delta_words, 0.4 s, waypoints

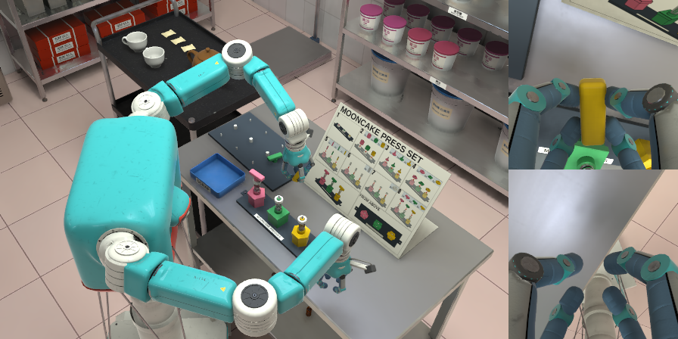R 199 1236 812, -1 100 0, -92 -1 -39, 27, tips 0 -20 123, 20 0 123, 0 20 123, -20 0 123. L 132 1222 1198, 12 99 1, 96 -12 24, 23, tips 0 18 121, 19 0 122, 0 -19 122, -18 0 122. Base. Camera 1339, 0 71 71, 100 1 0

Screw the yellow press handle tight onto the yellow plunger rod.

R right 0 tipaway 0 open 1t500500500i500500500m500500500r500500500 L up 29 near 95 ccw 28 close 15t500482489i472500482m500528482r528500481 B500500500
